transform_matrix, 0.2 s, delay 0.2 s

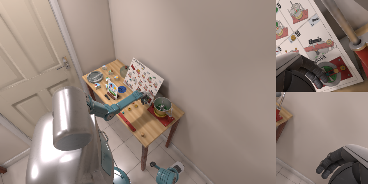R 458 -164 290, -2 2 -100, 95 32 -2, 40, tips 16 20 124, 24 75 125, 7 75 125. L 494 523 68, 5 6 -100, -64 -77 -8, 34, tips 15 -22 124, 24 -72 125, 6 -71 126. Base. Camera 211 -335 1211, 17 64 -75, 97 -25 0
right matrix: -0.320 0.947 -0.023 0.458 0.947 0.321 0.017 -0.164 0.024 -0.016 -1.000 0.290; gripper: 0.040; thumb: 0.016 0.020 0.124; index: 0.024 0.075 0.125; middle: 0.007 0.075 0.125
left matrix: 0.771 -0.635 0.052 0.494 -0.637 -0.768 0.061 0.523 0.001 -0.080 -0.997 0.068; gripper: 0.034; thumb: 0.015 -0.022 0.124; index: 0.024 -0.072 0.125; middle: 0.006 -0.071 0.126
base: 0.000 0.000 0.000

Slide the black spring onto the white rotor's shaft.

right matrix: -0.320 0.947 -0.023 0.458 0.947 0.321 0.017 -0.164 0.024 -0.017 -1.000 0.290; index: 0.024 0.074 0.125
left matrix: 0.770 -0.636 0.050 0.493 -0.638 -0.768 0.062 0.524 -0.001 -0.079 -0.997 0.061; thumb: 0.016 -0.022 0.124
